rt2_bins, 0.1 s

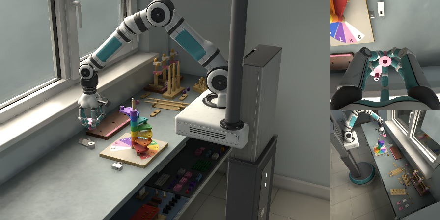R 602 162 934, 0 1 -100, 86 52 1, 25, tips 0 -20 146, 20 -7 146, 12 16 147, -13 17 146, -20 -6 146. Base. Camera -567 1715 1865, 42 -81 -41, -89 -46 0

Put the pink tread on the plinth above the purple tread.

0 123 119 136 128 129 142 238 128 128 128 128 128 128 128 128 128 128 128 128 128 128 128 128 128 128
